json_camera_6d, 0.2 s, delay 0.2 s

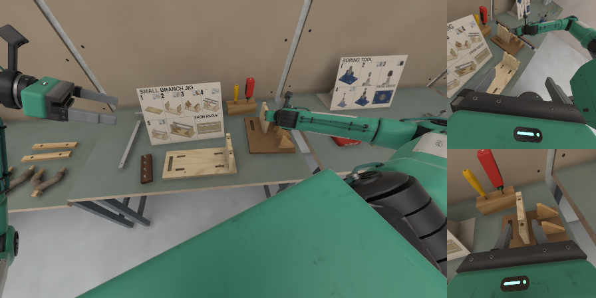R 247 -182 796, -4 -31 95, 100 -1 4, 45. L -270 -97 368, 80 9 59, 46 56 -69, 110. Base. Camera 678, 0 -61 -79
{"right": {"position": [0.247, -0.182, 0.796], "rotation": [0.003, -0.952, -0.307, 0.999, -0.011, 0.043], "gripper": 0.045}, "left": {"position": [-0.270, -0.097, 0.368], "rotation": [0.390, -0.827, -0.406, 0.456, 0.556, -0.695], "gripper": 0.110}, "base": [0.000, 0.000, 0.000]}

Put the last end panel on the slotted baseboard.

{"right": {"position": [0.245, -0.190, 0.852], "rotation": [-0.019, -0.955, -0.294, 1.000, -0.025, 0.016], "gripper": 0.045}, "left": {"position": [-0.270, -0.097, 0.368], "rotation": [0.389, -0.827, -0.405, 0.456, 0.555, -0.696], "gripper": 0.110}, "base": [0.000, 0.000, 0.000]}
